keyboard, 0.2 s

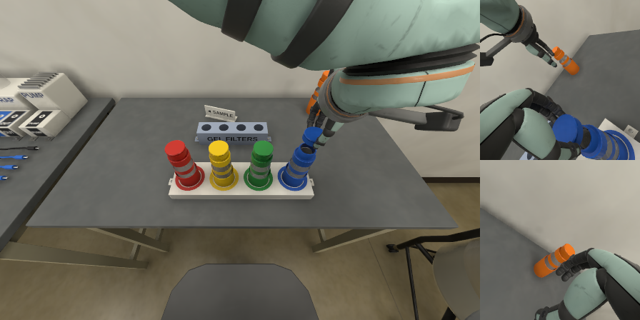R 247 231 420, 0 100 0, 33 0 94, 53, tips 13 7 105, 18 72 105, 4 72 105. L 155 233 232, 0 100 0, -17 0 -99, 36, tips 12 -14 104, 18 -63 105, 3 -63 105. Base. Head 0 43. Camera 441, 0 81 59, 100 0 0

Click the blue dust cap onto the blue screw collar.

L> d1 f8 x15
